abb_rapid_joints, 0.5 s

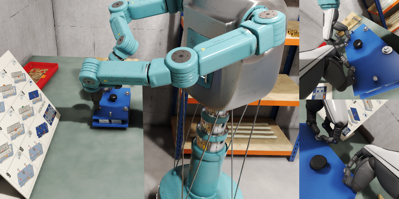R joints 79 37 -97 115 32 -84 99, 486 -144 60, 0 0 -100, 97 -23 0, 2, tips 16 34 107, 19 57 109, 7 45 63. L joints 77 2 -78 42 105 -69 -74, 540 -32 59, -1 -1 -100, 24 97 -1, 1, tips 19 -35 107, 18 -58 108, 7 -45 63. Torso joints 315. Base. Camera 799 901 635, -40 -78 -49, -90 43 5
T_ROB_R: MoveAbsJ [78.8,37.1,-96.8,114.8,31.9,-84.3,98.8], vmax, fine, tool0;
T_ROB_R: g_MoveTo 1.8;
T_ROB_R: Set_thumb [16.4,34.2,107.0];
T_ROB_R: Set_index [18.6,57.1,109.1];
T_ROB_R: Set_middle [6.6,44.8,63.0];
T_ROB_L: MoveAbsJ [77.2,1.6,-77.8,41.6,104.6,-69.0,-73.5], vmax, fine, tool0;
T_ROB_L: g_MoveTo 1.4;
T_ROB_L: Set_thumb [18.5,-34.9,106.5];
T_ROB_L: Set_index [18.2,-58.0,108.4];
T_ROB_L: Set_middle [6.8,-44.6,63.0];
Set_torso [315.2];
Set_base [0.0,0.0,0.0];

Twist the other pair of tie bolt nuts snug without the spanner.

T_ROB_R: MoveAbsJ [78.1,33.8,-96.1,113.1,33.4,-91.4,106.5], vmax, fine, tool0;
T_ROB_R: g_MoveTo 0.0;
T_ROB_R: Set_thumb [20.2,55.6,92.3];
T_ROB_R: Set_index [23.4,35.1,92.7];
T_ROB_R: Set_middle [6.6,44.4,63.3];
T_ROB_L: MoveAbsJ [79.7,-10.3,-76.0,17.5,106.7,-80.1,-95.3], vmax, fine, tool0;
T_ROB_L: g_MoveTo 0.0;
T_ROB_L: Set_thumb [19.9,-55.8,92.5];
T_ROB_L: Set_index [23.3,-36.8,92.9];
T_ROB_L: Set_middle [6.8,-44.1,63.6];
Set_torso [316.2];
Set_base [-0.1,-0.1,0.0];
